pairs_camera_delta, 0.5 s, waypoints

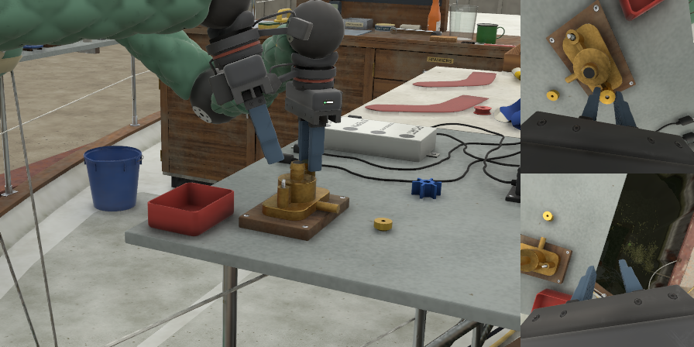R 15 -29 988, 33 93 16, 6 15 -99, 42. L 80 -21 1245, -2 96 29, -36 -28 89, 25. Camera 424, 2 -96 -29

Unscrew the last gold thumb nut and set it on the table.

R: position x=+0 y=+0 z=+0 | L: position x=+0 y=+0 z=+0 rotation rx=+1.0 ry=-55.0 rz=-16.9 grip=+11
